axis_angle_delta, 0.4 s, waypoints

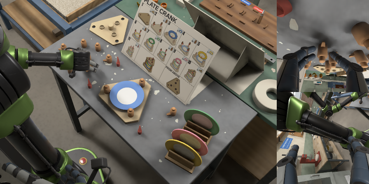R 121 -346 1420, -52 79 -32, 55 2 -83, 126, tips 0 -75 146, 12 74 147, -12 74 147. L 324 318 881, 38 31 -87, -63 78 0, 38, tips 0 28 146, 12 -27 147, -12 -27 146. Base. Camera 228 -602 2019, 19 51 -84, 94 -35 0

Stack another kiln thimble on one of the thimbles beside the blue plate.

right position: 0.0 0.0 0.0
left position: 0.0 -0.1 -0.2; rotation: -0.84 0.55 -0.02 0.1; gripper: 3.5; thumb: 0.0 -0.3 0.0; index: 0.0 0.2 0.0; middle: 0.0 0.2 0.0
base: 0.0 0.0 0.0
